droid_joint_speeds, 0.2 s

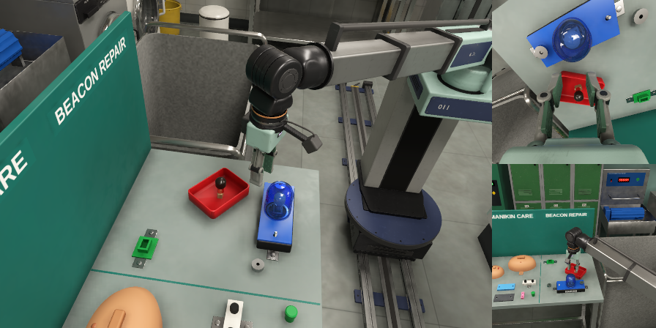R joints 44 100 215 215 0 -101 68, 675 -612 126, 0 0 -100, 92 -38 0, 35. Torso joints 563. Camera 1228 -602 651, -73 -6 -68, -13 99 6

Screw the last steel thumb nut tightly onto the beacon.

[-0.05, -0.02, 0.045, 0.045, 0.00, 0.05, -2.06, 0.60, 0.000]
